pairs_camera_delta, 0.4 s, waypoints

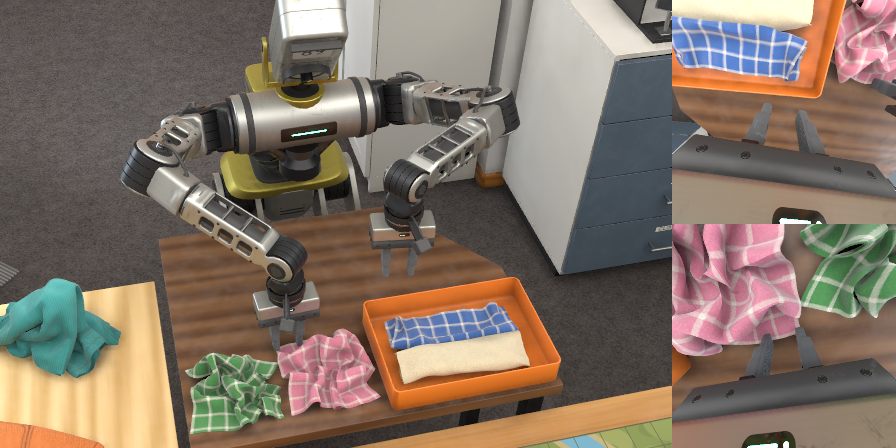R -90 216 1769, -2 74 67, -96 18 -22, 32. L 114 82 1758, -2 74 67, -99 5 -9, 35. Base. Camera 2164, 2 -74 -67

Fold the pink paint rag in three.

R: position x=-8 y=-11 z=+16 rotation rx=+0.4 ry=-0.1 rz=+0.2 | L: position x=+0 y=+0 z=+0 | base forward=+0 left=+0 turn_left=+0.0
